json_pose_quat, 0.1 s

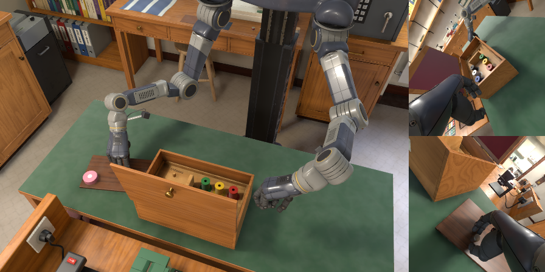R 591 -353 23, 0 -1 -100, 91 42 0, 27, tips 15 26 124, 23 68 126, 6 68 125, -10 40 66, -22 39 60. L 656 204 187, 20 1 -98, -5 100 0, 30, tips 15 -24 124, 24 -70 126, 6 -69 125, -10 -40 66, -22 -39 60. Base. Camera 1179 239 1040, -61 -28 -75, -40 92 -2
{"right": {"position": [0.591, -0.353, 0.023], "rotation": [0.004, 0.538, 0.843, -0.002], "gripper": 0.027, "thumb": [0.015, 0.026, 0.124], "index": [0.023, 0.068, 0.126], "middle": [0.006, 0.068, 0.125], "ring": [-0.010, 0.040, 0.066], "little": [-0.022, 0.039, 0.060]}, "left": {"position": [0.656, 0.204, 0.187], "rotation": [0.102, -0.024, 0.994, 0.004], "gripper": 0.030, "thumb": [0.015, -0.024, 0.124], "index": [0.024, -0.070, 0.126], "middle": [0.006, -0.069, 0.125], "ring": [-0.010, -0.040, 0.066], "little": [-0.022, -0.039, 0.060]}, "base": [0.000, 0.000, 0.000]}

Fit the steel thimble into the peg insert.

{"right": {"gripper": 0.021, "thumb": [0.015, 0.029, 0.124], "index": [0.023, 0.063, 0.125], "middle": [0.006, 0.065, 0.125], "little": [-0.021, 0.039, 0.060]}, "left": {"little": [-0.021, -0.039, 0.060]}}
